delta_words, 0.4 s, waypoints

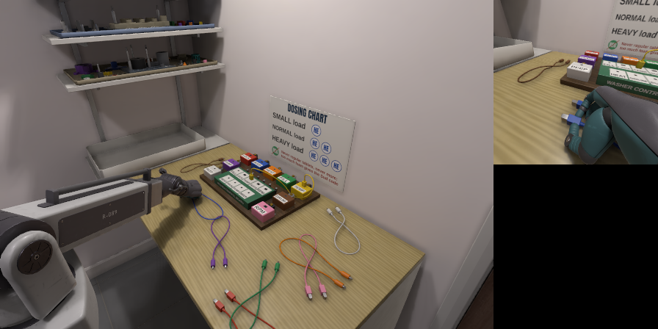R -274 693 973, -34 85 41, 78 1 62, 0, tips 18 35 104, 19 58 103, 6 33 81, -8 30 73, -17 31 64. Base. Camera 693, -1 49 87, 100 3 0

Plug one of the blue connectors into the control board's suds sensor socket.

R right 1 up 18t502521486i504482487m501499493r500498494l501499495
